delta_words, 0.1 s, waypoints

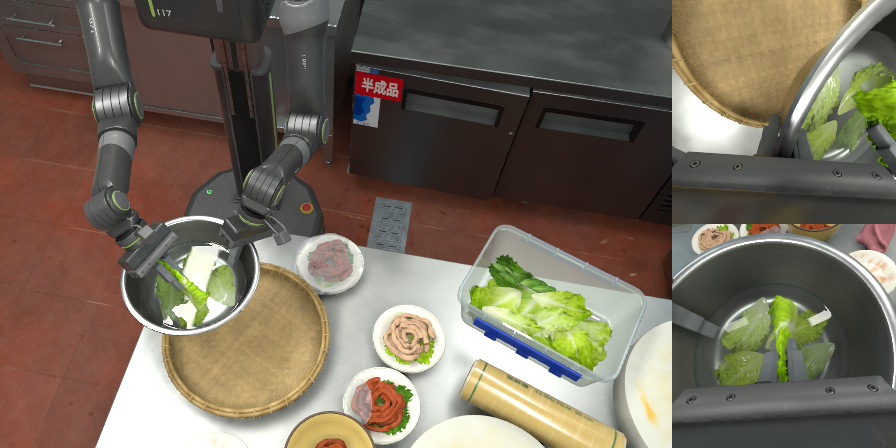R -299 1128 609, 56 75 -34, -52 0 -86, 7. L -194 1165 686, -34 90 -27, -70 -43 -57, 12. Camera 2127, 2 83 56, 100 -2 0

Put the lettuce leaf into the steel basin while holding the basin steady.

R down 2 tipaway 0 open 1 L left 1 up 5 away 1 tipnear 1 tipleft 2 close 12
